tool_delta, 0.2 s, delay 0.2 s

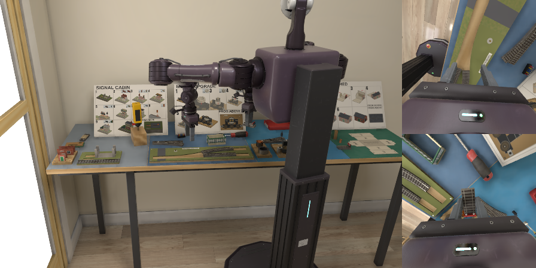R 271 676 1724, 0 100 0, 54 -1 84, 29. L -46 677 1538, 1 100 -1, -38 1 92, 56. Base. Camera 792, 1 40 92, 100 -1 0

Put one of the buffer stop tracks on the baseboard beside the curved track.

R487404506500500441471 L499500500500500500504 B500500500
